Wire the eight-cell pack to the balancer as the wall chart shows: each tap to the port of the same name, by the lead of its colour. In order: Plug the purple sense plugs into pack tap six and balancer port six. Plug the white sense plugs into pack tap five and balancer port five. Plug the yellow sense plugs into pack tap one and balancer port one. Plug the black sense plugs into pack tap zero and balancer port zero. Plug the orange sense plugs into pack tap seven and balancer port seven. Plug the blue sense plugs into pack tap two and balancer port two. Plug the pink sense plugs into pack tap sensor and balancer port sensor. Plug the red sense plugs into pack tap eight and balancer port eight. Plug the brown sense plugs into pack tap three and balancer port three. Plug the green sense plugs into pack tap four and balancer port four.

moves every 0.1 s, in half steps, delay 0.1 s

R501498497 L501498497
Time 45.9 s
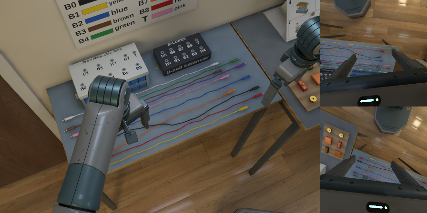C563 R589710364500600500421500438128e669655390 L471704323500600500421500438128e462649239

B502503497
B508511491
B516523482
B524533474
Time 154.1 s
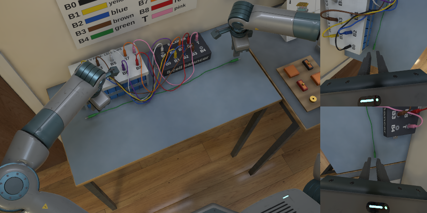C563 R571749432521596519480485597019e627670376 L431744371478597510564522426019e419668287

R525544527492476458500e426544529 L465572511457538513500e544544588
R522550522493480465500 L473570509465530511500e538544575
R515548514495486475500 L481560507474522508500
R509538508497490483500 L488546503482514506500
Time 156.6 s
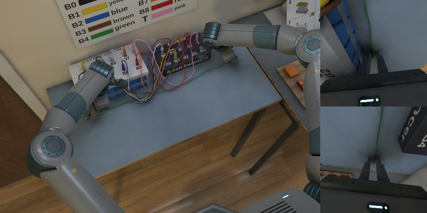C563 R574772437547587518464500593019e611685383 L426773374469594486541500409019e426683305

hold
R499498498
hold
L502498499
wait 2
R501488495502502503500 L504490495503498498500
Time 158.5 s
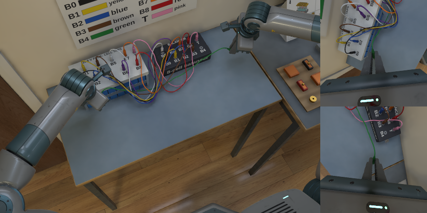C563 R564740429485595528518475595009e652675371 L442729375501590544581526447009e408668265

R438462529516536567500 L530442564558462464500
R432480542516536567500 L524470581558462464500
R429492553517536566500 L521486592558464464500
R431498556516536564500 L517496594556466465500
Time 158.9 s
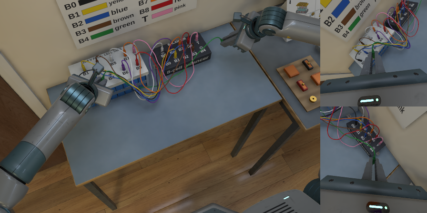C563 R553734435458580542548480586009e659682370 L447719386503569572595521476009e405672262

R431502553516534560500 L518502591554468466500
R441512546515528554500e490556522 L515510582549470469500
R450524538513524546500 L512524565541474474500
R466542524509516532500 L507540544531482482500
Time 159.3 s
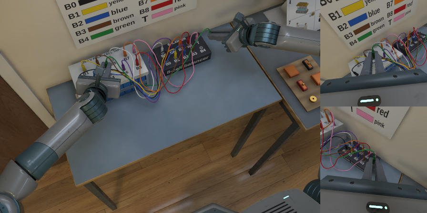C563 R542736444444559558568493573009e658691373 L449721402498544590600507499009e403686272

R479556512505510520500 L505554525519490489500e497582534
R491564505 L502562511510494494500e496566521
R496562500 L501560502e500548516
R499550498501500502500 L500550500
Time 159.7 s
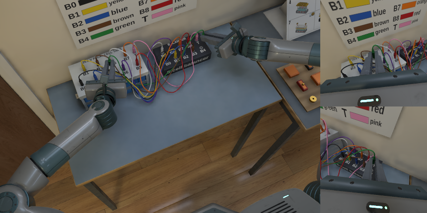C563 R538745447441550563573500569009e657701375 L450730407495534594600500506009e402698276

R499536498 L499538498
R501520497 L499520498
hold
hold
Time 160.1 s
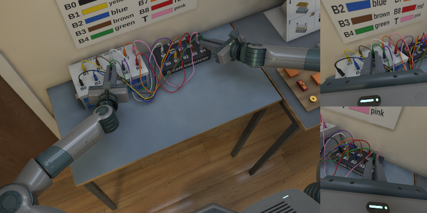C563 R538752447440550563573500569009e657705376 L450736407495534594600499506009e402702276

hold
R502500499 L498504497
R502502499 L495508496
R502504499 L487508494
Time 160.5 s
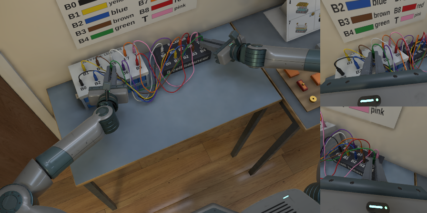C563 R538752447440550563573500569009e658705376 L449737407494534594600500506009e402703276

R501504497 L481502490
R501504497
R501504497 L492500493
R501510497e495500503 L498508497
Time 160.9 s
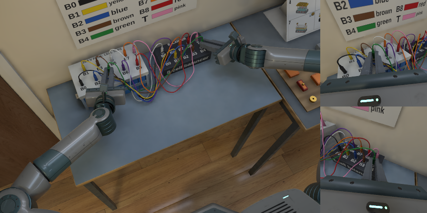C563 R538753446441550563573500569009e658706376 L447738406495534594600499506009e401703274

R499518498499500498500 L501518497498500501500
R499526498 L501526497
R499532498496500498500 L502532499496500500500
R500540500 L500540500e503508510
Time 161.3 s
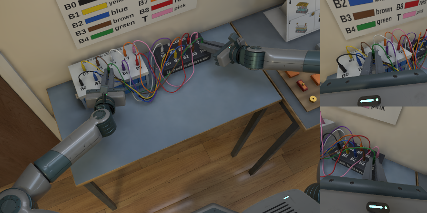C563 R538756446441550563573500569009e657707376 L447740406494534594600500506009e401705274

R500542500495500496500 L500540500493500500500e502508508
L500540500e502506508
R498536501 Le505500509
hold
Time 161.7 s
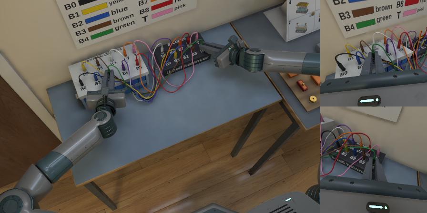C563 R538757446440549563573499569009e657708376 L447742406494533594600500506009e401706275

hold
hold
R500532500492500493500
hold
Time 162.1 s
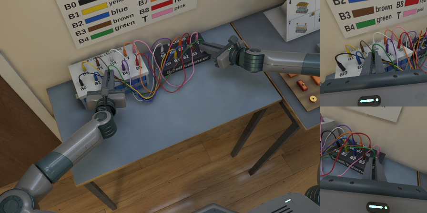C563 R538757446440549564573499569009e657709376 L447742406494533594600500506009e401706275

hold
hold
R500514500496500498500 L502514499495500499500
R499498498497500499500 L501498497497500499500
R501494497 L501494497
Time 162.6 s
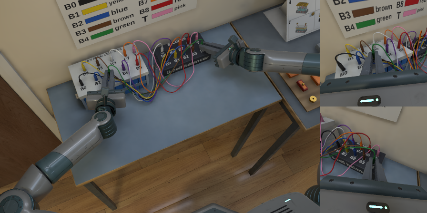C563 R538757446440549563573500569009e657709376 L447742406494533594600500506009e401706275

hold
L501494497500500500500
hold
hold
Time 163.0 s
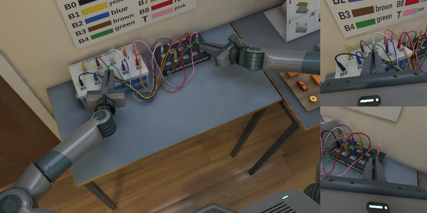C563 R538757446441551563573500569009e657708376 L447742406494535594600500506009e401705274

R499494498503500501510 L501494497502500499510
hold
hold
hold
R501500497
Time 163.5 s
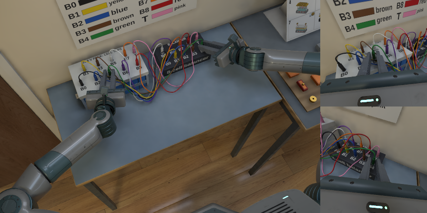C563 R538756446440550563573500569019e657708376 L447741405495534594600500506019e401705274

R505496493e500492500 L500498493
R511490487 L502494483
R519480477 L502486467
R528474468 L503480452
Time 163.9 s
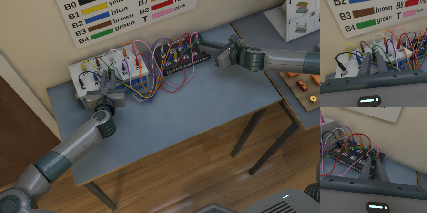C563 R539756445440550563573500569019e659707375 L447741404494534594600500506019e400705272

R536460458 L504468440
R541448451 L507458432e484476452
R541436444 L509446428e487466450
R541430439498500501540e546466464 L512438424500500500540
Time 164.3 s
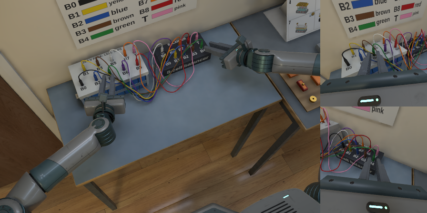C563 R545749439441550563573500569019e667704370 L448735394495534594600500506019e398701264

R539428436498500501540 L516432424498500501540
R537428432500500500540 L521428424498500501540
R534436434499500498540 L522434430500500500540
R529446437499500498540 L522444439500500500540
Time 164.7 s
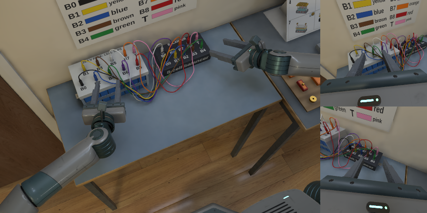C563 R552737428440549563573500569082e675699363 L451724381494534594600500506059e396695255

R520460451500500500531 L519458452500500500540e499474475
R514472464500500500500 L513470467500500500536
R508484482 L508484482
L504492491
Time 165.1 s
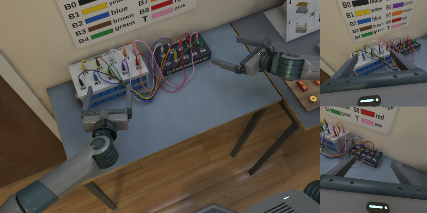C563 R556730420441550563573500568128e679698360 L454717374494534594600500506128e396691252

hold
hold
hold
hold
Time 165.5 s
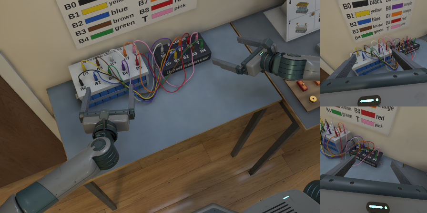C563 R556730420441550563573500568128e679698360 L454716373494534594600500506128e396691252

hold
hold
hold
hold
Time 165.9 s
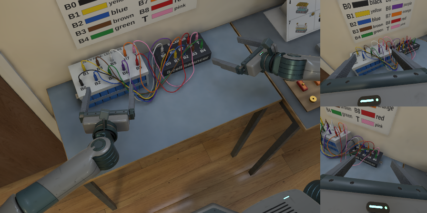C563 R556730420441550563573500568128e679698360 L454716373494534594600500506128e396691251

hold
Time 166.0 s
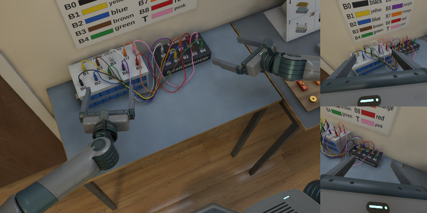C563 R556730420441550563573500568128e679698360 L454716373494534594600500506128e396691251

hold
hold
hold
R501498497
done
